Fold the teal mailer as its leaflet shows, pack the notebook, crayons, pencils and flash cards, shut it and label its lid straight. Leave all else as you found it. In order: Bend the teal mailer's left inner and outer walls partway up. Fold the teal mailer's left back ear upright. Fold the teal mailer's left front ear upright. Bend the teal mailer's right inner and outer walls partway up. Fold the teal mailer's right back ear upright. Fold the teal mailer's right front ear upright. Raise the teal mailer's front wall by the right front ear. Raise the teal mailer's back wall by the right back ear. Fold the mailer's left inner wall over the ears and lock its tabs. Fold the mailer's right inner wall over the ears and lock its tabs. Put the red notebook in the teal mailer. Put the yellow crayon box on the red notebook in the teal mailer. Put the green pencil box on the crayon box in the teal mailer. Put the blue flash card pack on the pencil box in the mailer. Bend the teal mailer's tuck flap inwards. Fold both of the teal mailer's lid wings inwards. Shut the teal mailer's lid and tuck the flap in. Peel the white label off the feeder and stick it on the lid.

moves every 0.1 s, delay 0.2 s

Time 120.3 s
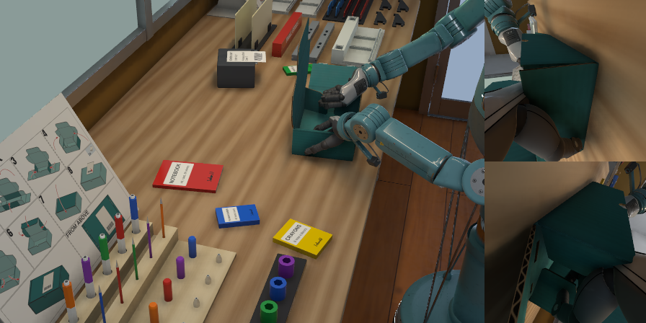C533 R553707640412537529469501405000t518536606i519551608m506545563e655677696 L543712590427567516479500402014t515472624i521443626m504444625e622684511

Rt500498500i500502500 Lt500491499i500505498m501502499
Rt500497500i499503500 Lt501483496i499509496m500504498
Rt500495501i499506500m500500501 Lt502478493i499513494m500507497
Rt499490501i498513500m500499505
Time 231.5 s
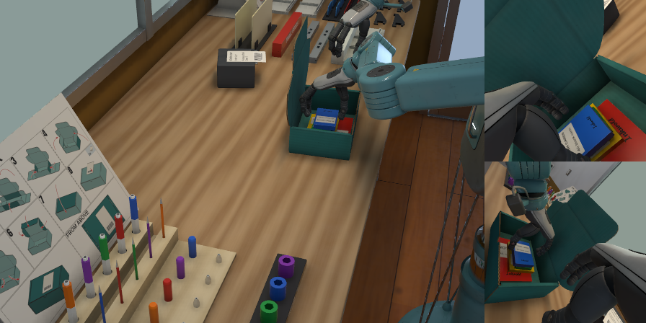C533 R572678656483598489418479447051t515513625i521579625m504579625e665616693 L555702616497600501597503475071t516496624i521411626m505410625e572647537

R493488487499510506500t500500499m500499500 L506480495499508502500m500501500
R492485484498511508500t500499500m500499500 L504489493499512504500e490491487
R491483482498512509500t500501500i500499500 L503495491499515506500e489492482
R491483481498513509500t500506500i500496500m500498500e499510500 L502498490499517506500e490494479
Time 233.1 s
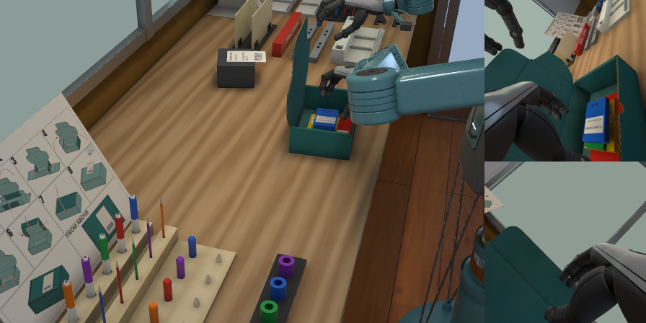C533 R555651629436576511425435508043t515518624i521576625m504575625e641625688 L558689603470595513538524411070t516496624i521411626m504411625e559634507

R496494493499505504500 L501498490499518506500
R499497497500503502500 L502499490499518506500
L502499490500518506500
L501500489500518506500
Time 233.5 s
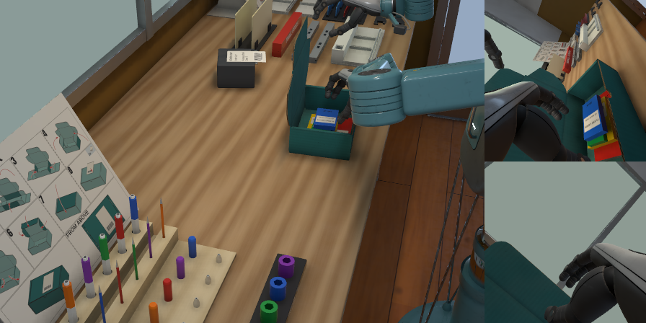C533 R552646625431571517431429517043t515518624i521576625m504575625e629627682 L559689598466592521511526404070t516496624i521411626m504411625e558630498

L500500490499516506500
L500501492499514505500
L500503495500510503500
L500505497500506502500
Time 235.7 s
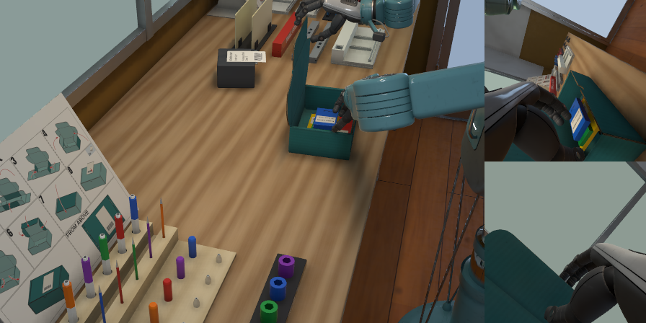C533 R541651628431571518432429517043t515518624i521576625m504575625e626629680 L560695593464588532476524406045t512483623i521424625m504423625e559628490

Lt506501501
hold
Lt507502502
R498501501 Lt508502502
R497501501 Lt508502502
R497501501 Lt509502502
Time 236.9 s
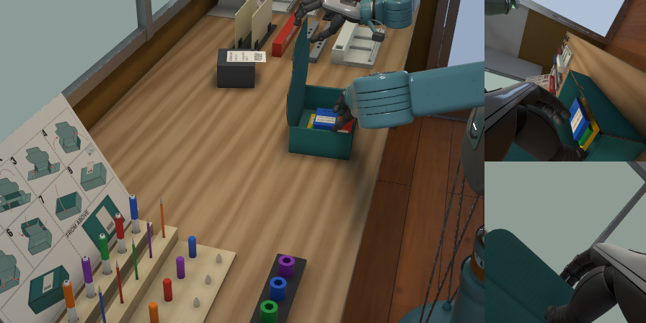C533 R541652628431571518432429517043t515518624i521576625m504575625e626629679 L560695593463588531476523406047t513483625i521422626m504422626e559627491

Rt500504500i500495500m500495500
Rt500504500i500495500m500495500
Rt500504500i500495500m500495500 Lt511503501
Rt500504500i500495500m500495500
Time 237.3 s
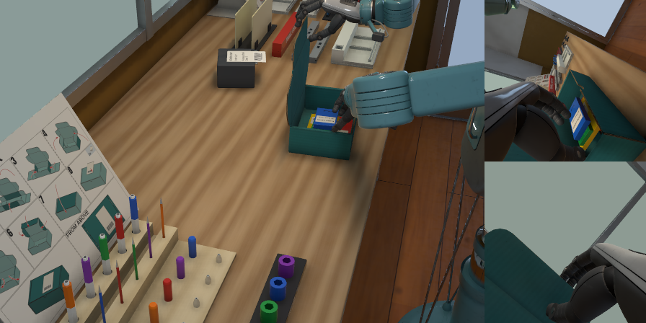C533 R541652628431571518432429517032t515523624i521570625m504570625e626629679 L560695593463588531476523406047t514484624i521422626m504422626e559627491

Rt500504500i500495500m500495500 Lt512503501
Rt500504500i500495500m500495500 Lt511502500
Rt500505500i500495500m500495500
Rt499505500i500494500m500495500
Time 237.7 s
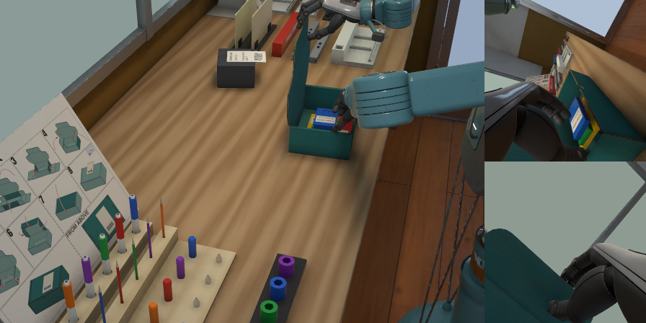C533 R541651628431571518432429517022t516527624i521564625m504564625e626629679 L559695593463588531476523406048t515484624i521422626m504422626e559627491

Rt499505500i500494500m500495500
Rt500505500i500494500m500495500
Rt500505500i500499500m500495500
Rt500500499m500495500
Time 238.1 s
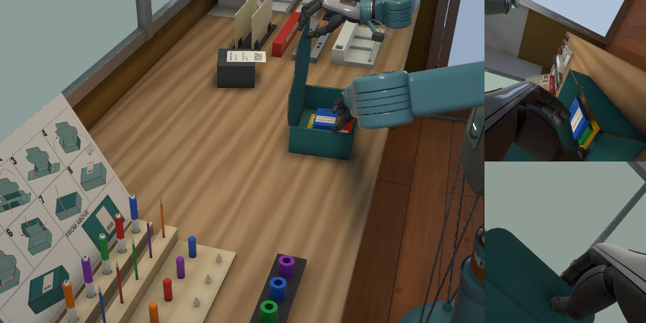C533 R540651628431571518432429517010t515533625i521559626m504558626e626629679 L559695593463588531476523406048t515484624i521422626m504422626e559627491

R498501501t501506498i500493498m500499499
Rt501515495i499487496m500497497 Lt511502501
Rt502524491i499483493m500494496
Rt503524490i499484493
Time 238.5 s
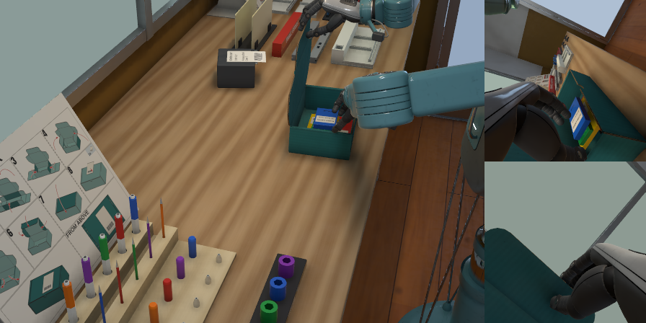C533 R540651628432571518432429517007t515533624i521558626m504554626e626629679 L559695593463588531476523406048t515485624i521422626m504422626e559627491

Rt503524491i499486494m500494497
Ri499488495
hold
Lt511501501
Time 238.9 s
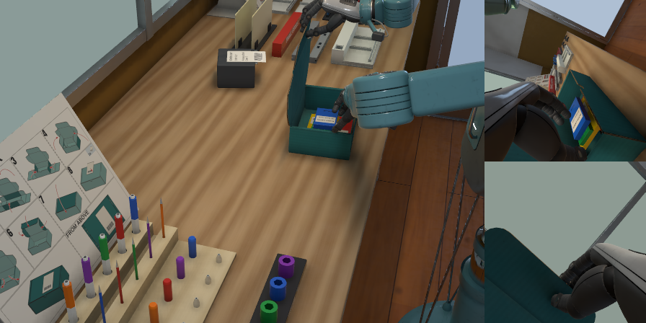C533 R541651628432571518431430518002t515536624i521553624m504552624e626629679 L559695593463588531476523406048t515485624i521422626m504422626e559627491

R499501500500500501500
R502502500501500503500
R505503499502500507500
R510506498503500511500
R515509496504500515500
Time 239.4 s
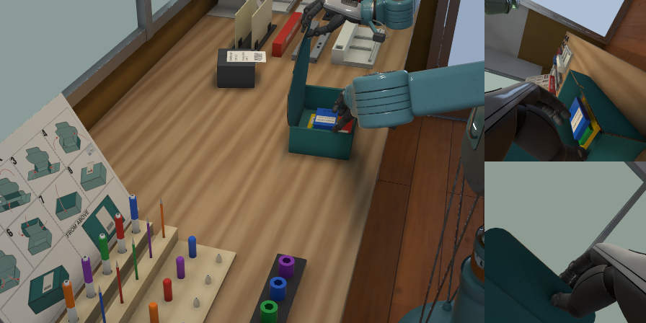C533 R541652628430569518433428517001t515536624i522553624m504552624e626629680 L559695593463588531476523406047t515484625i521422626m504422626e559627491

R516514496505500518500e505522497 Lt510502500
R515519496505500519500e504524495
R513525497506500518500e503527493
R510530498506500518500t502519492i497486494m501492496e501529490
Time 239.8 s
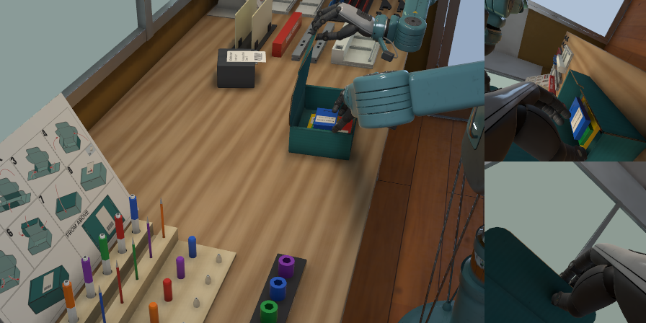C533 R548653626416550522452413513000t515538624i523553625m504553625e628636679 L559695593463588531476523406047t515484625i521422626m504422626e559627491

R505533499505500518500t502516493m501490495e499528487
R500534500505500516500e497527484
R495533502504500514500e495524483
R493530503503500512500e494521483 L500510501501500498500
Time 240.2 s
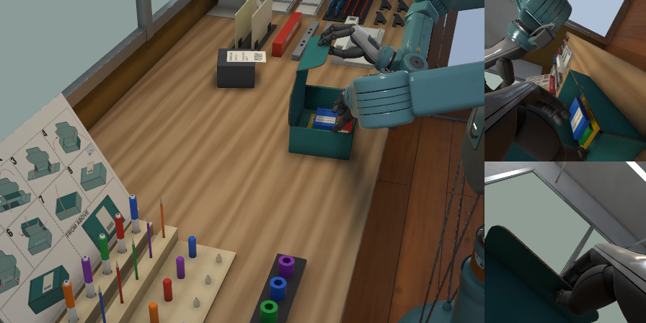C533 R552662625406523524477403506000t515542623i520554625m504555625e629647675 L559695593463588531476523406047t515484624i521422626m504422626e559627491

R494522502502500506500
hold
hold
L499510500t511501500
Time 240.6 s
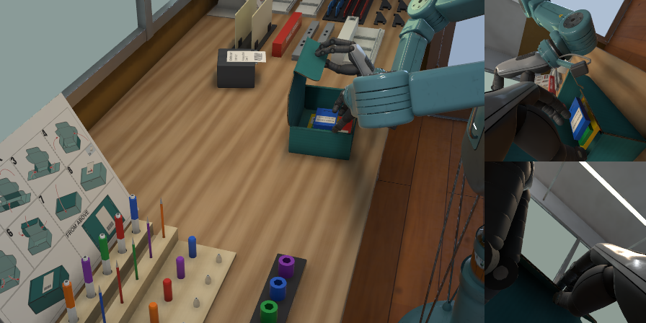C533 R550669625403505525495400501001t515540623i520555625m503557626e627655669 L559695593463588531476523406048t515485624i521422626m504422626e559627491

Rt501513495i500488495m501490496 Lt506500501i500501500m500501500
R500507501499500495500t500504499i500496499m500497499 Lt502496500i500503500m500502500
R503504500498500493500t500499500i500501500m500501500 Lt501492499i500506499m500503499
R508498499498500491500t500499500m500501500 L498509501t502499500i500500499m500500499
R512492498498500491500t500498499i500500499m500501499 L498507502i500498500m500499500
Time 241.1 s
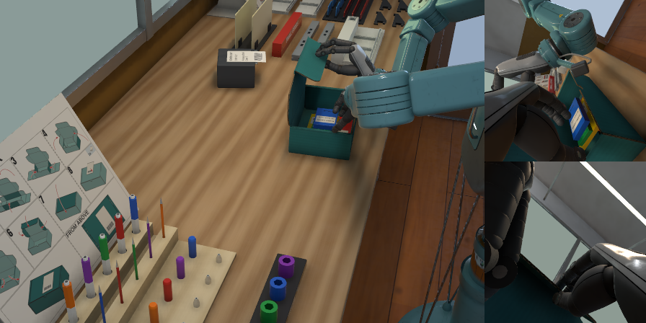C533 R551669625403507525493400502003t515539624i520557626m503558626e627655669 L560695593463588531476523406045t513484624i521424625m504423626e559627491

R514488497497500491500t500497500i500500499m500502499 L498502502t504500501
R516487497497500491500t500494500i500505499m500505499 L498498502t505500501
R517486497498500491500t500488501i500511499m501510500e506489510 L498492501t505499501e499492499
R516486496499500492500t500483501i500518499m501514500 L499487501
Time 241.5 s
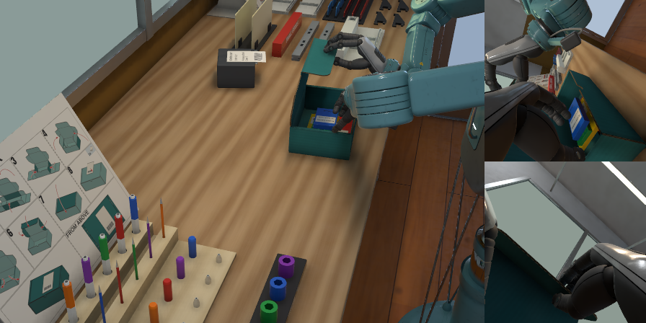C533 R556665624405520525481402505008t515537623i520560626m503561625e630653673 L560695593464588530476523406046t514484624i521423625m504423625e559627491

R510491497t500484501i501519498m501512500 L501484500t501499500
Ri501509500 L500485500t498500500
Ri501501501 L499491500
Ri500497501
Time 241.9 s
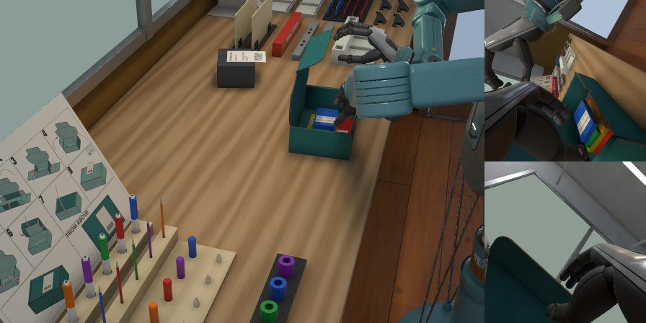C533 R562661622407529524472404507042t515520624i521579624m504575625e632649677 L559689593464588532476524406046t517483625i521423625m504423625e558623491

Rt501499500
hold
Ri500499500
hold
R501501500
hold
R501500499
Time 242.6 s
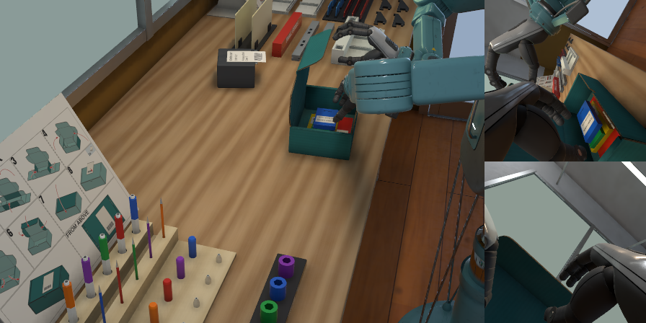C533 R562661622407529524472404507045t515517624i521577625m504577625e632649677 L559688593464588532476524406046t516483625i521423625m504423625e558621491

R501500499499500500500
R500500500
hold
Le501505498
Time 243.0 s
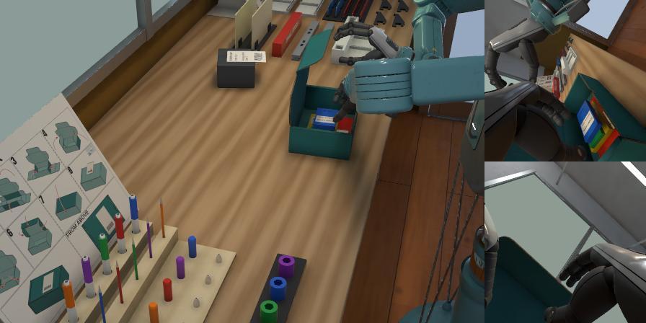C533 R562661622407529524472404507045t515517624i521577625m504577625e632650676 L559688593464588532476524406046t516483625i521423625m504423625e558621491

Le502514494
Le503523491
Le505528489
L500500500e506529490
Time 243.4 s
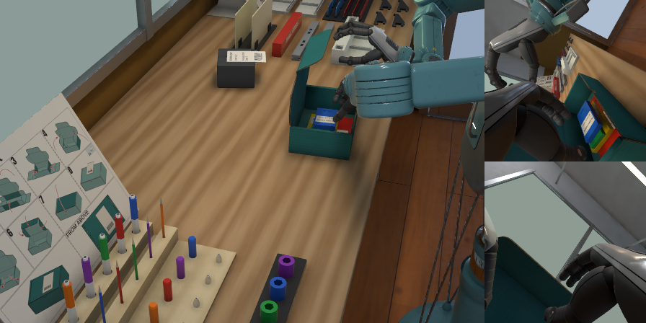C533 R562661622407529524472404508045t515517624i521577625m504577625e632649676 L559688593464588532476524406046t516483625i521423625m504423625e559623490

Le508530491
Le509531493
Le512535494
Le514536496
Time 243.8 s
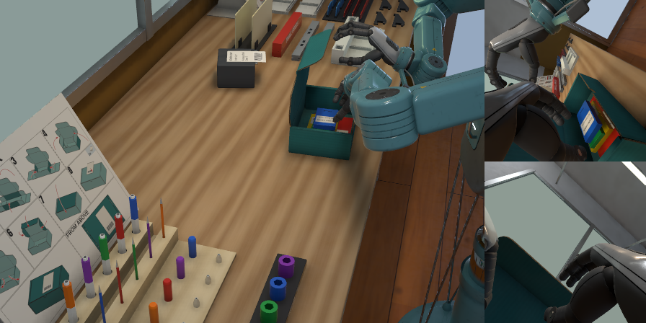C533 R562661622407529524472404507045t515517624i521577625m504577625e632650676 L559688593465588532476524406046t515483625i521423625m504423625e561635486

Le514533498
Le510521499
hold
hold
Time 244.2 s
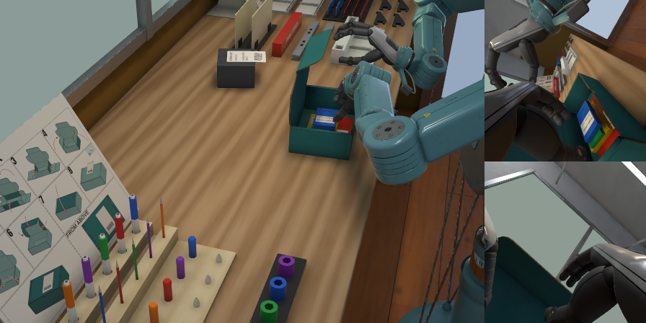C533 R562661622407529524472404507045t515517624i521577625m504577625e632650676 L559688593465588532476524406046t515483625i521423625m504423625e567650484

hold
L500500500
R499500499 L499500499 B500499500
R498500498 L498500498 B499498500
R498500497 L497500497 B498496501
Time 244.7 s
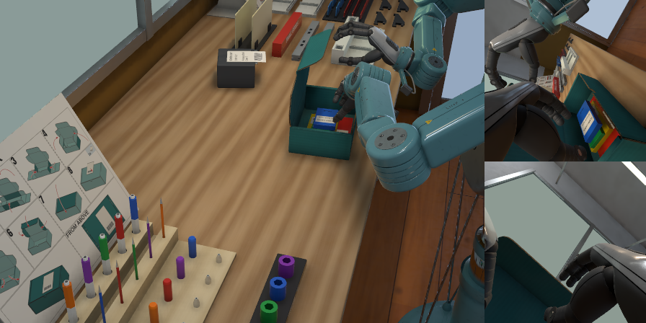C533 R562661622407529524472404507045t515517624i521577625m504577625e632649676 L559688593464588532476524406046t515483625i521423625m504423625e568652484

R497500496 L497500496 B497494501
R496500495 L496500495500501500500 B497492502
R495501494 L495500494 B497491502
R494501493 L493500493 B497490502
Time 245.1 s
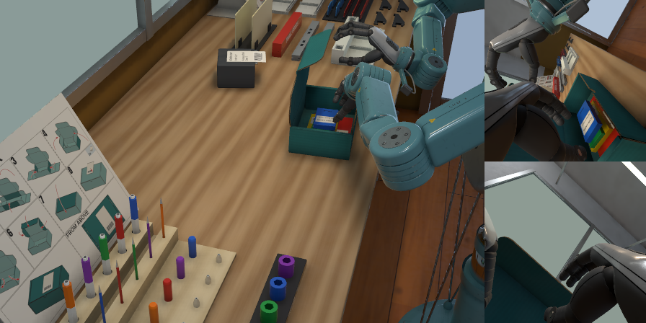C533 R562661622407529524472404507045t515517624i521577625m504577625e632650677 L559688593464588532476524406046t515483625i521423625m504423625e569651484

R494500492500501500500 L493500492 B496489502
R493500491 L492500491 B495488502
R493500490 L492500491500501500500 B495487503
R492500490e489501491 L491500490 B495487503
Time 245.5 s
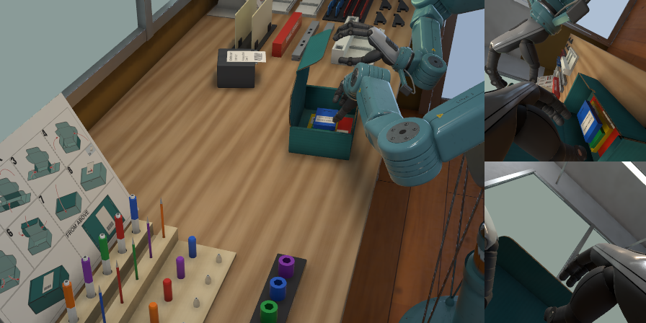C533 R562662622407529524472404507045t515517624i521577625m504577625e631652677 L559688593465588532476524406046t515483625i521423625m504423625e572649484

R492500490500501500500 L491501490 B495486503
R492499490 L491500490 B494485503
R492500490 L491500490500501500500 B494485503
R492500489 L491500490 B494485503
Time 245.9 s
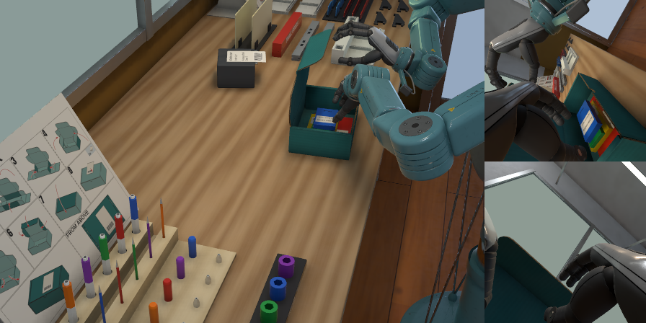C533 R562661622407529524472404507045t515517624i521577625m504577625e629653678 L559688593464588532476524406046t515483625i521423625m504423625e577646484

R491500489500501499500 L490500489 B495485503
R491500489 L491500489 B495485503
R492500490 L491500490500501500500 B495486503
R492500490e491500490 L492500490 B494487503
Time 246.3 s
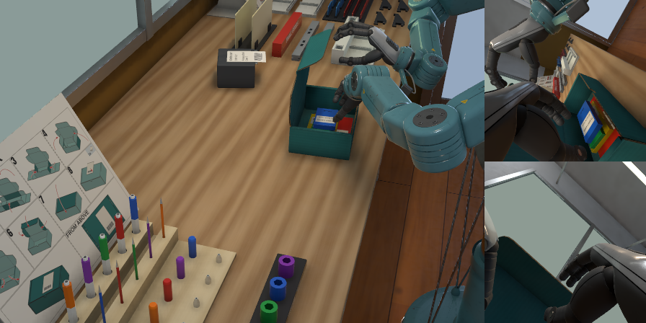C533 R562661622408529524472404507045t515517624i521577625m504577625e629654679 L559688593464588532476525406046t515483625i521423625m504423625e583643486

R492500490e491499490 L492500490 B495487502
R493500491500501500500 L492500491 B495488502
R494500493 L493500493 B496489502
R495500493 L494501493500501500500 B496490502
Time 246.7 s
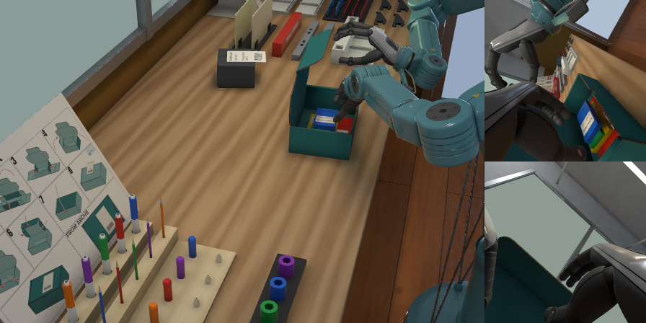C533 R562661622407529524472404507045t515517624i521577625m504577625e629655679 L559688593464588532476525406046t515483625i521423625m504423625e588641487

R495500493 L494501493 B497491502
R496500495 L495500495 B497493502
R496500496 L496500496 B498494501
R497500496 L498500497 B499496501
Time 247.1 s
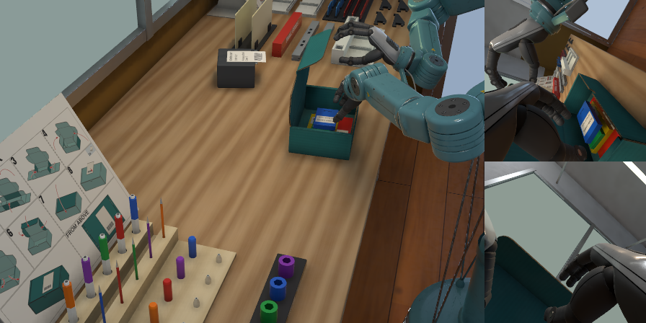C533 R562661623407529524472404507045t515517624i521577625m504577625e629656679 L559688593464588532476525406046t515483625i521423625m504423625e592640489

L499500498 B499497501
L499500499
hold
hold
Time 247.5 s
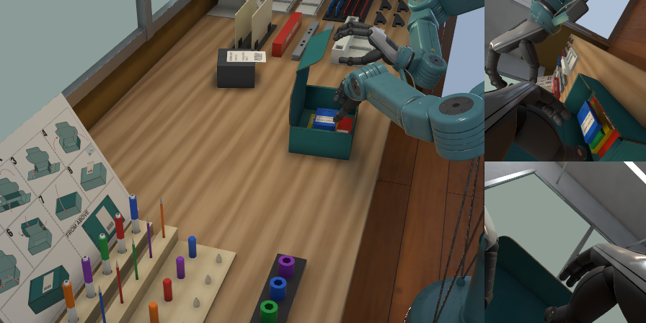C533 R562662623407530523471404507045t515517624i521577625m504577625e629656679 L559688593464588532476525406046t515483625i521423625m504423625e594640490

hold
R500500500e503504500
Re511515500
Re518524500
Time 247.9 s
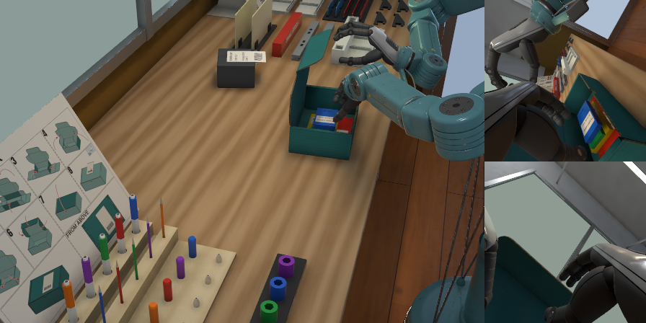C533 R562661622407529523471404507045t515517624i521577625m504577625e629656680 L559688593464588532476525406046t515483625i521423625m504423625e594640490

Re521527498
Re522526496
Re522526494
Re523525492
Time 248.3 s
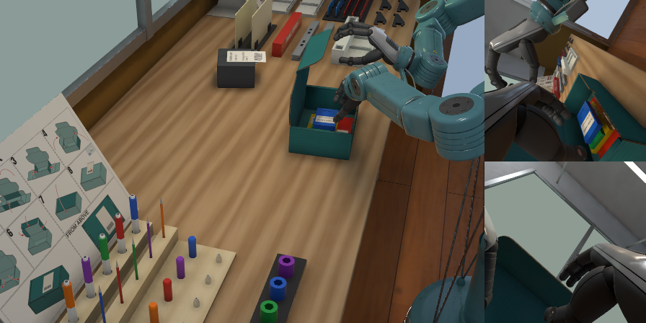C533 R562661623408530524471405507045t515517624i521577625m504577625e636664679 L559688593465588532476525406046t515483625i521423625m504423625e594640490

Re518518493
hold
hold
hold
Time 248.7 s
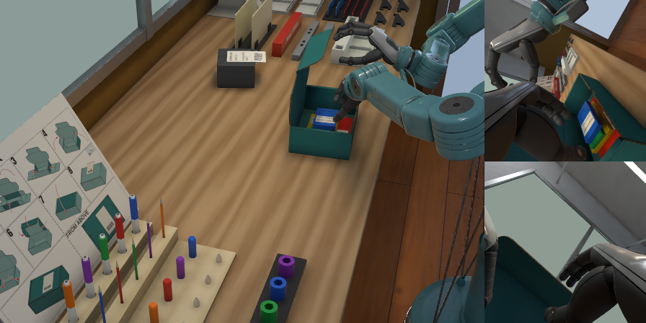C533 R562661622407530524471404507045t515517624i521577625m504577625e645674676 L559688593464588532476525406046t515483625i521423625m504423625e594640490

R501500500501499498500
R502499500503497496500
R503497500505494492500
R504497500506491489500
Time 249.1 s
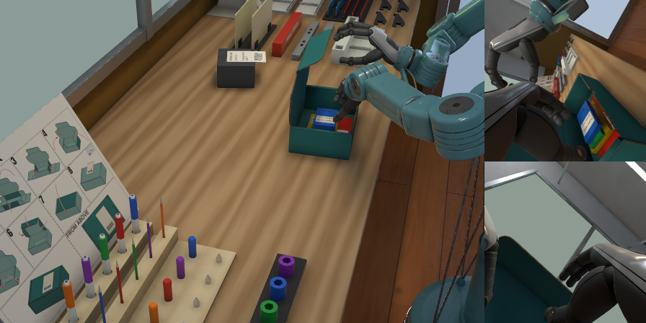C533 R563662622408531523469405506045t515517624i521577625m504577625e645674677 L559688593464588532476525406046t515483625i521423625m504423625e594640490

R506496500507489487500
R507496500508489487500
R506496499508489486500
R505496499508490486500
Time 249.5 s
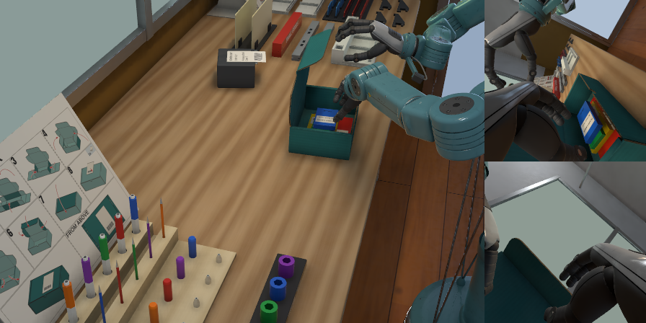C533 R565661622411544514454411492045t515517624i521577625m504577625e646670684 L559688593464588532476525406046t515483625i521423625m504423625e594640490

R505496500508490486500
R506497500508489486500
R506497500508489486500e493470518
R505496499508489486500
